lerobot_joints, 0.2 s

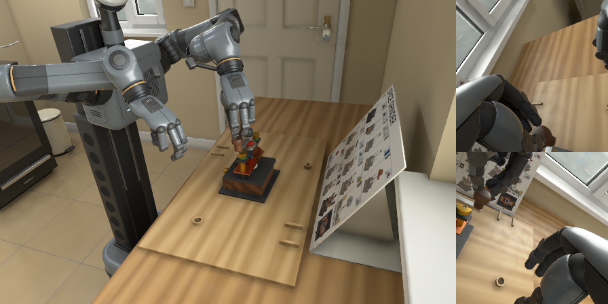R joints 137 108 -125 139 76 -68 67, 498 -280 209, -1 0 -100, 99 -16 -1, 40, tips 17 19 124, 26 75 125, 6 75 124, -13 40 66. L joints 107 31 -80 83 87 -60 41, 608 -155 226, 0 1 -100, -77 64 1, 10, tips 17 -33 123, 25 -60 124, 6 -60 124, -13 -40 67. Torso joints 584. Base. Camera 1003 -778 610, -48 71 -52, 85 53 -7
{"right_j1.pos": 137.0, "right_j2.pos": 108.4, "right_j3.pos": -125.2, "right_j4.pos": 139.4, "right_j5.pos": 76.2, "right_j6.pos": -68.0, "right_j7.pos": 66.8, "right_grip.pos": 41, "right_thumb_x.pos": 17.0, "right_thumb_y.pos": 18.6, "right_thumb_z.pos": 124.0, "right_index_x.pos": 26.1, "right_index_y.pos": 74.7, "right_index_z.pos": 124.9, "right_middle_x.pos": 5.6, "right_middle_y.pos": 74.9, "right_middle_z.pos": 124.2, "right_ring_x.pos": -13.1, "right_ring_y.pos": 40.1, "right_ring_z.pos": 66.3, "left_j1.pos": 107.2, "left_j2.pos": 31.1, "left_j3.pos": -79.6, "left_j4.pos": 83.4, "left_j5.pos": 87.3, "left_j6.pos": -60.0, "left_j7.pos": 40.7, "left_grip.pos": 10, "left_thumb_x.pos": 17.1, "left_thumb_y.pos": -33.2, "left_thumb_z.pos": 123.1, "left_index_x.pos": 24.7, "left_index_y.pos": -59.9, "left_index_z.pos": 124.4, "left_middle_x.pos": 5.6, "left_middle_y.pos": -59.7, "left_middle_z.pos": 124.2, "left_ring_x.pos": -13.1, "left_ring_y.pos": -39.7, "left_ring_z.pos": 66.9, "t1.pos": 583.5, "forward.pos": 0.0, "left.pos": 0.0, "turn_left.pos": 0.0}

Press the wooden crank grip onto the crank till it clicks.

{"right_j1.pos": 137.0, "right_j2.pos": 108.4, "right_j3.pos": -125.2, "right_j4.pos": 139.4, "right_j5.pos": 76.2, "right_j6.pos": -68.0, "right_j7.pos": 66.8, "right_grip.pos": 41, "right_thumb_x.pos": 16.2, "right_thumb_y.pos": 18.7, "right_thumb_z.pos": 124.0, "right_index_x.pos": 25.7, "right_index_y.pos": 75.1, "right_index_z.pos": 124.9, "right_middle_x.pos": 5.6, "right_middle_y.pos": 74.8, "right_middle_z.pos": 124.2, "right_ring_x.pos": -13.3, "right_ring_y.pos": 40.2, "right_ring_z.pos": 65.7, "left_j1.pos": 107.2, "left_j2.pos": 31.1, "left_j3.pos": -79.6, "left_j4.pos": 83.4, "left_j5.pos": 87.3, "left_j6.pos": -60.0, "left_j7.pos": 40.7, "left_grip.pos": 0, "left_thumb_x.pos": 18.1, "left_thumb_y.pos": -47.2, "left_thumb_z.pos": 119.1, "left_index_x.pos": 23.7, "left_index_y.pos": -51.9, "left_index_z.pos": 122.4, "left_middle_x.pos": 5.6, "left_middle_y.pos": -53.6, "left_middle_z.pos": 122.2, "left_ring_x.pos": -13.1, "left_ring_y.pos": -40.7, "left_ring_z.pos": 64.9, "t1.pos": 583.5, "forward.pos": 0.0, "left.pos": 0.0, "turn_left.pos": 0.0}
